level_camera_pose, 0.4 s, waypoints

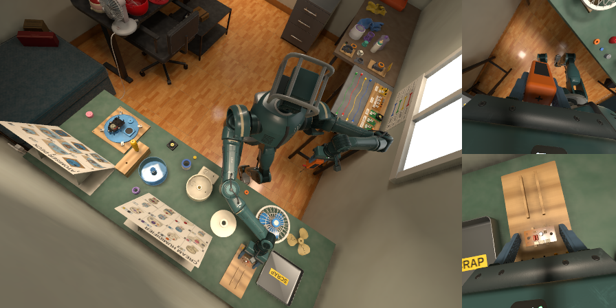R 312 1240 -59, -29 84 -45, -84 0 54, 78. L 606 951 405, 1 100 0, -100 1 7, 42. Base. Camera 1273, 17 91 39, 98 -18 0
R578810235471584455416500554078 L652738351501600500400501507042 B500500500

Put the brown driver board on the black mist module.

R578810235471584454416500554038 L652738351501600500400501507032
